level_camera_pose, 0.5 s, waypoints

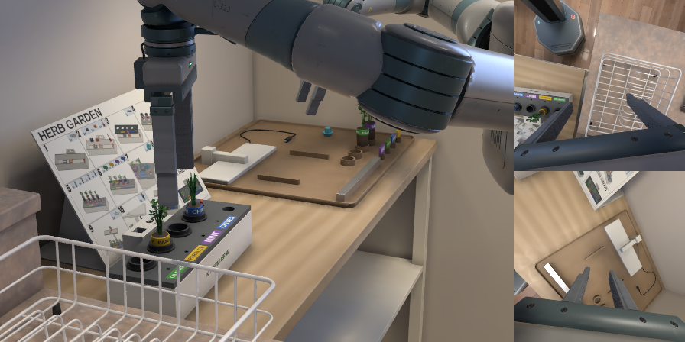R 109 490 1871, -29 93 24, -37 -34 86, 45. L -112 365 1021, 0 100 0, -7 0 -100, 128. Base. Camera 697, -1 33 94, 100 2 0
R527622718471593524463466586045 L472591505500600500493500400128 B500500500

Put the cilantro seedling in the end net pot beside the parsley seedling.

R564627760455587521519486597045
